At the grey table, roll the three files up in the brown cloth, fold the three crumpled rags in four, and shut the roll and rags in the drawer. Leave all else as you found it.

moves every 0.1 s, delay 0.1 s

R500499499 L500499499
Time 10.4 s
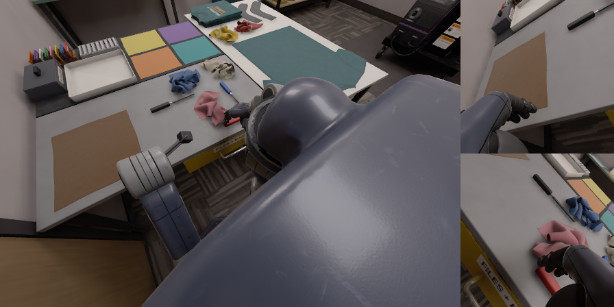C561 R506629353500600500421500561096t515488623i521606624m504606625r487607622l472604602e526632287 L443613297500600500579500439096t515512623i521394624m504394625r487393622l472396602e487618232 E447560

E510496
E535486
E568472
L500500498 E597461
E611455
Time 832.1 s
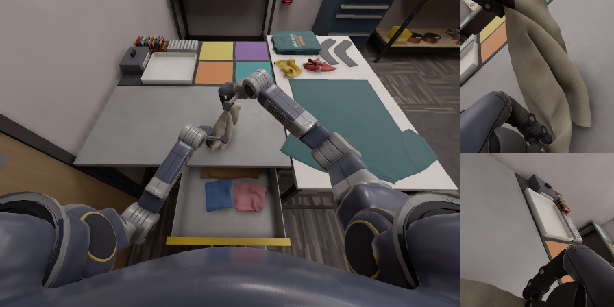C560 R496626384500598521430485569000t514538625i525549625m509552626r490543556l478542551e571598305 L473657354500600501490501401000t515459625i525450626m507450625r490457556l478458551e429629265 E500560

R506492496 L500480494502501500500
R507491496 L500479494502501500500
R506491496 L501479494502501500500
R506491496 L500479494502501500500
R507492496499500499500 L500479494502501500500
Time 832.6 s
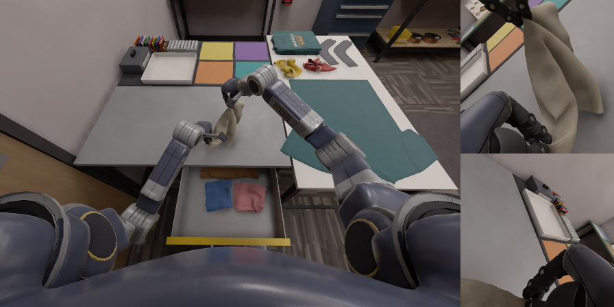C560 R499621382500598521430484569000t514538625i525549625m509552626r490543556l478542551e574597305 L473646352500600504488504401000t515459625i525450626m507450625r490457556l478458551e429629265 E500560

R506492496 L500478494502501500500e494497508
R506491496500500500500 L500478493502502500500
R506491496 L500479493
R506491495 L500479493502501500500
R505490495 L501479493502501501500
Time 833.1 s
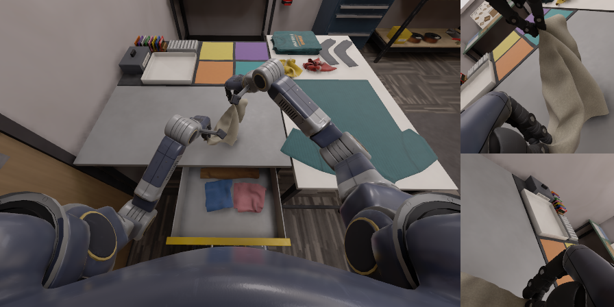C560 R502617381500598521430485570000t514538625i525549625m509552626r490543556l478542551e576596304 L473634349500600508486508401000t515459625i525450626m507450625r490457556l478458551e427627268 E500560

R504490495 L500480493502501501500
R504490494 L500480492502502500500
R505490494 L500479492502502500500
R505490494 L501479492503501500500
R504490494 L501479492503501500500
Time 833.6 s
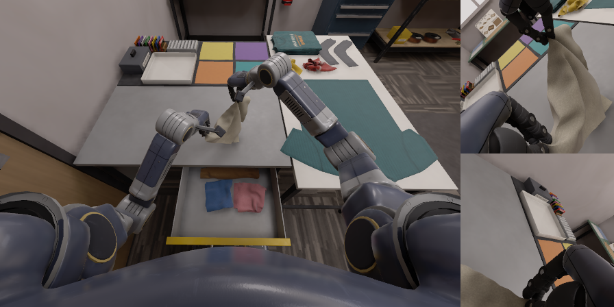C560 R505611378500598521430485570000t514538625i525549625m509553626r490543556l478542551e578595304 L473623345500599512483512402000t515459625i525450626m507450625r490457556l478458551e426625272 E500560

R504490494 L501479492502502500500
R504490494 L500479492502502501500e494491515
R505490494 L500480492502501501500e494491515
R504490494 L500480492502501500500e496492515
R504490494 L501480492502501500500
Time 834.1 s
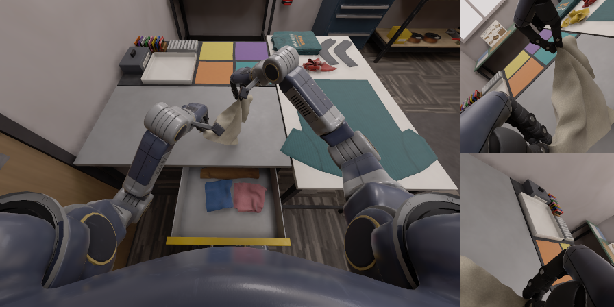C560 R507606375500598521430485570000t514538625i525549625m509553626r490543556l478542551e581594304 L474611341500599517481517403000t515459625i525450626m507450625r490457556l478458551e424622278 E500560

R504491495e505494501 L501481493502501500500
R503492495 L501484494502501500500
R502494496 L501489495
R502496498 L500493497
R501498499
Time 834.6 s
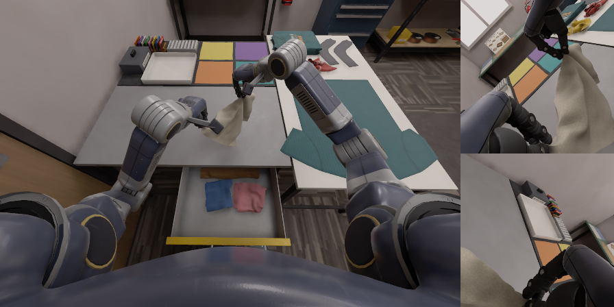C560 R509602373500598521430485570000t514538625i525549625m509553626r490543556l478542551e583592304 L474602338500598520479520404000t515459625i525450626m507450625r490457556l478458551e423618285 E500560

L500499499
hold
L500499498501501500500
hold
L500500499500500500500
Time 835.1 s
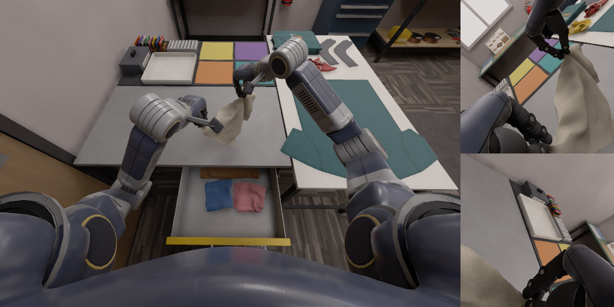C560 R509602373500598521430485570000t514538625i525549625m509553626r490543556l478542551e583591304 L474602338500598521478520404000t515459625i525450626m507450625r490457556l478458551e423618286 E500560

hold
hold
hold
hold
hold
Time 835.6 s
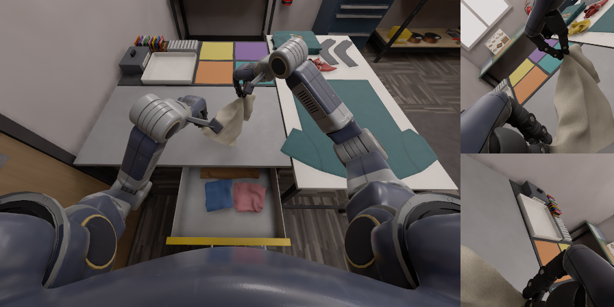C560 R509602373500598521430485570000t514538625i525549625m509553626r490543556l478542551e583591304 L474602338500598520478520404000t515459625i525450626m507450625r490457556l478458551e423618286 E500560

hold
hold
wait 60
R499501499 L499501499
R499503499 L499503500
R498507500 L498507501
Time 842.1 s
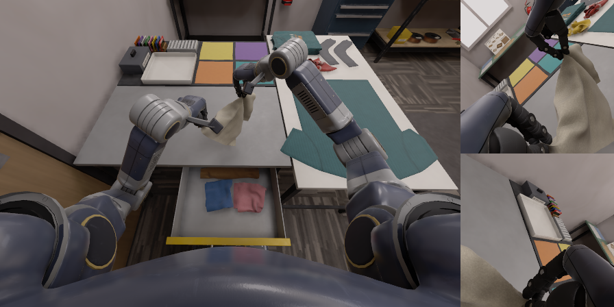C560 R509602373500598521430485570000t514538625i525549625m509553626r490543556l478542551e583592304 L474602338500598520478520404000t515459625i525450626m507450625r490457556l478458551e423618285 E500560

R498511501 L497511501
R497514502 L497514501
R497515502 L496515502
R496515503 L496515503
R495515504 L495515504
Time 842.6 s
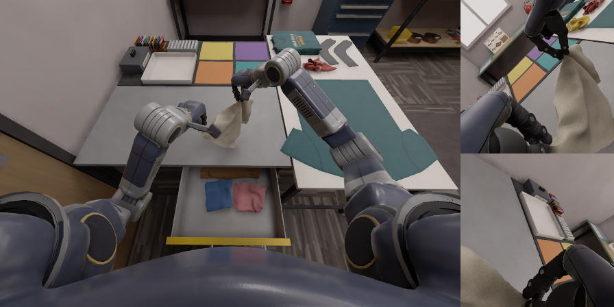C560 R508608375500598521430486570000t514538625i525549625m509553626r490543556l478542551e581595303 L472608340500598520478520404000t515459625i525450626m507450625r490457556l478458551e423622278 E500560

R494514505 L494514505500499500500
R493513505 L492514507499499500500
R492512506 L491513508
R491512508 L491512508499500500500
R491512508 L490512508498500500500
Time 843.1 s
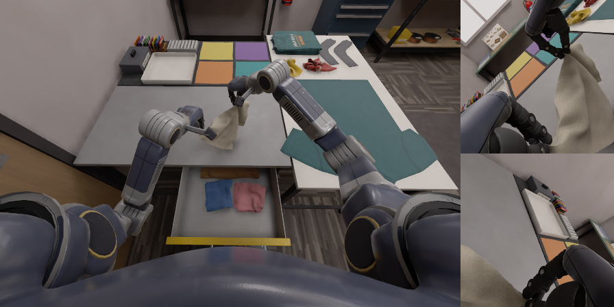C560 R504616378500598521430486570000t514538625i525549625m509553626r490543556l478542551e578597303 L469617344500598519479519404000t515459625i525450626m507450625r490457556l478458551e425626269 E500560

R491512507 L490512508498499500500
R491512507 L491512508e497500495
R491512508 L491512508499499500500
R491512508 L490512508
R491512507e492498504 L491512508499500500500
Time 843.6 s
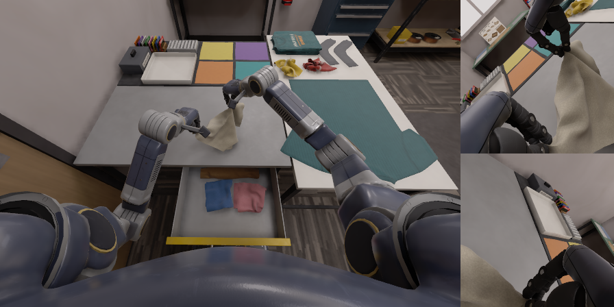C560 R499624383500598521430486570000t514538625i525549625m509552626r490543556l478542551e573598304 L463624349500599516480515403000t515459625i525450626m507450625r490457556l478458551e424627266 E500560

R491512507e492498504 L491512508498500500500
R491512508e490499504 L490512508
R491512507 L490512508499499500500
R491511507 L491512508
R491511507 L491511509499499500500
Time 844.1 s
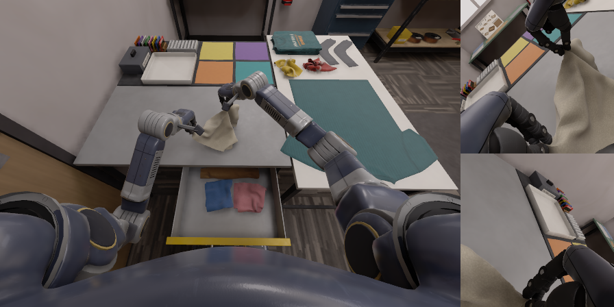C560 R494631388500598520430486570000t514538625i525549625m509552626r490543556l478542551e568598306 L458631354500599513481513403000t515459625i525450626m507450625r490457556l478458551e424627264 E500560

R491512507 L491512508498499500500
R492512507 L491512508
R492511507 L491511507499499500500
R493510505 L491510506498498500500
R494509504 L491509506498498500500
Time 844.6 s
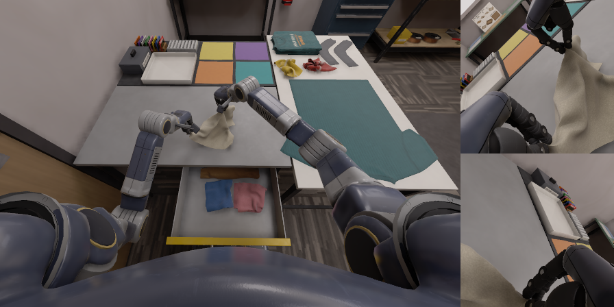C560 R489638393500598520430486569000t514538625i525549625m509552626r490543556l478542551e562597308 L453638359500600510482510402000t515459625i525450626m507450625r490457556l478458551e423627264 E500560

R494509504 L491509506498498500500
R494509504 L491509506498498500500
R493509504 L491509506498498500500
R494509504 L491509505497498500500
R494509504 L491509505497498500500
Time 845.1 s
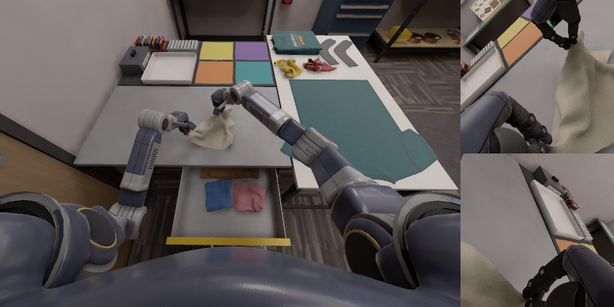C560 R485644395500598520430486570000t514538625i525549625m509552626r490543556l478542551e556597309 L448644362500600505486505401000t515459625i525450626m507450625r490457556l478458551e421626266 E500560

R494509503 L492509506498498500500
R495507503 L493508505499498500500
R495506503 L493507504499498500500
R497504502 L495505502499499500500
R499503500 L498502501499499500500
